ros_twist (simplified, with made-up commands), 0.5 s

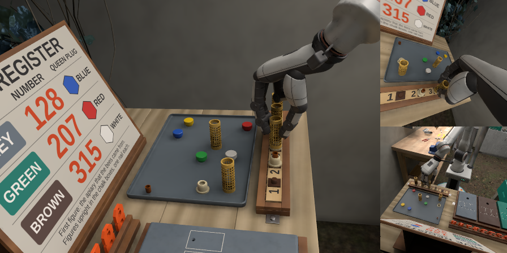R 531 -167 80, 6 1 -100, 86 -51 4, 14, tips 21 48 176, 33 83 178, 9 84 177, -14 62 79, -32 60 72. Camera 479 542 498, 28 -82 -50, -96 -27 -9

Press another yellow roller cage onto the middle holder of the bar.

twist: {linear: {x: 0.000, y: 0.000, z: -0.019}, angular: {x: 0.01, y: -0.01, z: 0.00}}
gripper: {position: 0.001}
thumb: {thumb_x: 0.003, thumb_y: 0.002, thumb_z: 0.000}
index: {index_x: 0.000, index_y: 0.000, index_z: 0.000}
middle: {middle_x: 0.000, middle_y: 0.000, middle_z: 0.000}
ring: {ring_x: 0.000, ring_y: 0.000, ring_z: 0.000}
little: {little_x: 0.000, little_y: 0.000, little_z: 0.000}
